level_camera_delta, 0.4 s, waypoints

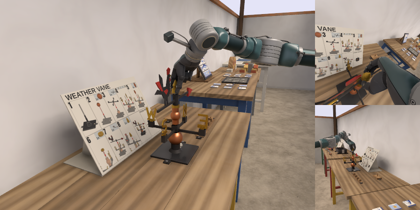R 64 171 795, -22 98 -3, -17 -1 98, 20, tips 15 30 124, 23 65 125, 6 64 125, -10 42 56, -22 42 51. Base. Camera 429, -1 28 96, 100 2 0

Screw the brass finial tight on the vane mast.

R500497500500496500486t500501500i499500500m500501500r500501500l500500500 B501499500
